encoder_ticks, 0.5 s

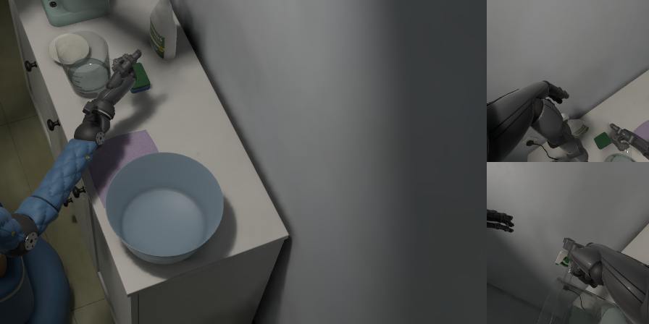R joints 23 3 -44 80 -13 12 131, 520 123 211, 6 95 30, 100 -6 -2, 0, tips 63 96 78, 25 45 67, 6 48 63, -14 49 64. L joints 104 29 -70 95 67 -98 60, 563 123 446, 0 0 -100, -100 0 0, 96, tips 17 13 122, 29 -106 123, 6 -107 125, -18 -107 121. Torso joints 391. Camera 187 -981 1592, 31 43 -85, 90 -41 12
2313,2078,1553,2958,1898,2190,3535,0,63,96,78,25,45,67,6,48,63,-14,49,64,3233,2379,1254,3130,2811,935,2734,96,17,13,122,29,-106,123,6,-107,125,-18,-107,121,391

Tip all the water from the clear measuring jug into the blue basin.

2343,2240,1558,3164,1948,2023,3570,0,66,95,79,25,46,62,6,49,59,-14,49,62,3232,2379,1253,3131,2811,935,2735,96,17,13,122,29,-106,123,6,-107,125,-18,-107,121,391
